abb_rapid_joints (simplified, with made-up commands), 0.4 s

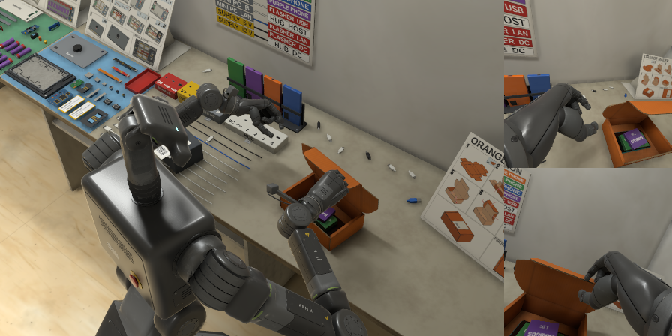R joints 41 35 -64 120 -20 -63 87, 511 -48 989, 64 31 -71, 76 -7 65, 12, tips 15 25 124, 16 60 123, 6 43 74, -10 40 66, -21 39 59. L joints 23 39 -9 99 68 -57 35, 538 228 977, 13 -76 -64, -99 -12 -5, 17, tips 15 -24 124, 16 -69 125, 6 -44 74, -10 -40 66, -22 -39 60. Torso joints 331. Base. Camera -350 -838 2299, 41 55 -73, 78 -63 -3
T_ROB_R: MoveAbsJ [40.7,34.6,-64.4,120.0,-20.4,-63.0,87.0], v10, fine, tool0;
T_ROB_R: g_MoveTo 11.8;
T_ROB_R: Set_thumb [15.1,24.8,124.1];
T_ROB_R: Set_index [16.2,60.2,122.5];
T_ROB_R: Set_middle [6.3,43.1,74.0];
T_ROB_R: Set_ring [-9.8,40.1,66.0];
T_ROB_R: Set_little [-21.2,38.6,59.1];
T_ROB_L: MoveAbsJ [23.0,38.6,-8.8,99.2,67.7,-56.8,34.9], v10, fine, tool0;
T_ROB_L: g_MoveTo 17.0;
T_ROB_L: Set_thumb [15.2,-24.0,124.0];
T_ROB_L: Set_index [15.5,-68.5,125.0];
T_ROB_L: Set_middle [6.3,-43.5,74.4];
T_ROB_L: Set_ring [-9.9,-40.3,65.9];
T_ROB_L: Set_little [-21.5,-39.2,59.8];
Set_torso [331.1];
Set_base [0.0,0.0,0.0];

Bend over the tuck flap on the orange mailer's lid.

T_ROB_R: MoveAbsJ [44.8,49.7,-57.4,121.5,10.1,-49.2,89.3], v200, fine, tool0;
T_ROB_R: g_MoveTo 15.4;
T_ROB_R: Set_thumb [15.3,25.4,124.1];
T_ROB_R: Set_index [15.1,67.8,125.4];
T_ROB_R: Set_middle [6.3,43.8,73.5];
T_ROB_R: Set_ring [-9.9,40.1,65.5];
T_ROB_R: Set_little [-21.0,38.6,59.1];
T_ROB_L: g_MoveTo 17.3;
T_ROB_L: Set_thumb [15.4,-23.8,124.0];
T_ROB_L: Set_index [15.4,-68.9,125.0];
T_ROB_L: Set_middle [6.2,-43.5,75.0];
T_ROB_L: Set_ring [-9.9,-40.3,66.1];
T_ROB_L: Set_little [-20.9,-39.2,60.3];
Set_base [0.0,-0.1,0.0];
